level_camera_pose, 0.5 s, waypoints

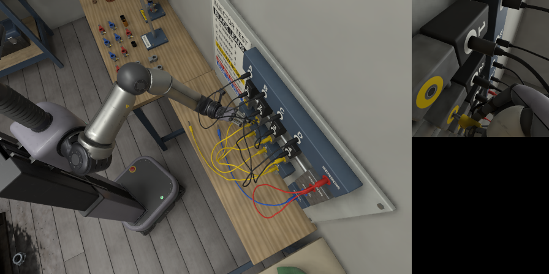R 87 756 364, 84 39 -38, 23 -88 -41, 1, tips 11 31 104, 13 50 105, 6 38 53, -8 36 47. Base. Camera 1819, -8 92 38, 100 8 0
R522689341584539462523412459001t500500500i500500500m500500500r500500500 B500500500

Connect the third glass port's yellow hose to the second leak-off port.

R521689341587538468523412458010t501492501i500505500m499499506r500498508
